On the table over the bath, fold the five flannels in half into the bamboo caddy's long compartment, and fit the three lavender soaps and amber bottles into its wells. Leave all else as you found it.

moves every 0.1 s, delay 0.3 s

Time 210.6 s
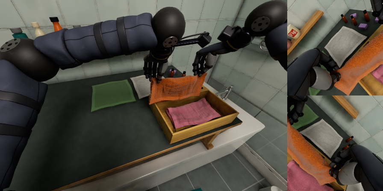C540 R565555352500600499454500589002t517543623i523560626m504560625r487553622l472554609e626548283 L521557342500600500507500400001t517456622i520439626m504442625r487446621l472445609e443523310 E500540

R524501489500497500500 L526500485500496500500e527490494
R524501489500497500500 L525501485500496500500e526485490
R523502490500497500500 L523501486500497499500e524482487
R521502490500497499500 L522501486500498499500e523483486
R519502491500497499500 L520501488500498500500
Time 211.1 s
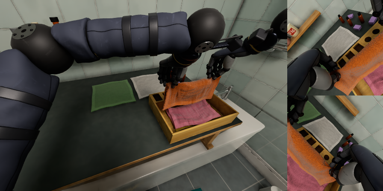C540 R578555346500600500449500586002t517543623i523560626m504560625r487553622l472554609e632550273 L534558334499600500514500401001t517456622i520439626m504442625r487446621l472445609e457515306 E500540

R517503491 L517501489500498500500
R513503493500499500500 L513502491
R509503494 L510503493500499500500
R507505495499499500500 L507504495
R506507496 L505506496
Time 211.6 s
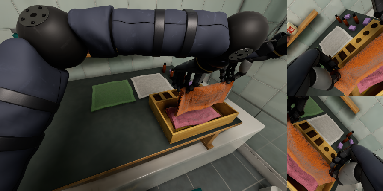C540 R588557341500600500445500584002t517543623i523560626m504560625r487553622l472554609e636551264 L544559328500600500517500401001t517456622i520439626m504442625r487446621l472445609e468511302 E500540

R505509497500500500500 L505509496
R504511497 L504511497
R502511497 L503511497
R502511497 L502511497
R501511497 L501511498
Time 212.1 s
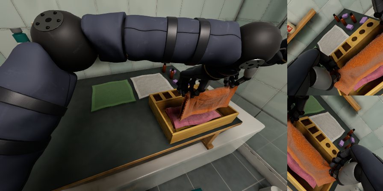C540 R591561339500600500445500583002t517543623i523560626m504560625r487553622l472554609e638552261 L548562326500600500518500402001t517456622i520439626m504442625r487446621l472445609e471512301 E500540

R501511497 L501511498
R501510498 L501510497
R500510498 L500510497
R500509498 L500510498
R500508498 L500508499
